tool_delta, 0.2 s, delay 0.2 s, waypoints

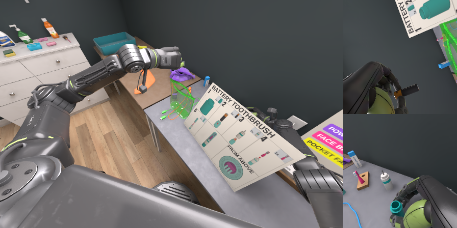R 453 591 460, -67 63 38, 49 0 87, 18, tips 15 29 125, 23 61 125, 7 62 125, -10 40 58, -21 40 53. L 12 259 503, 16 37 91, -98 0 17, 3, tips 17 -33 107, 18 -58 108, 6 -44 68, -10 -41 60, -22 -40 55. Base. Camera 620, 0 79 62, 100 0 0

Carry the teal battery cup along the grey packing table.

R537444451512500490486t502518495i500492498m499491496r500500500l500501499 L500499500500500500497t500497499i501504498m500500500r500500500l500500500 B500500500
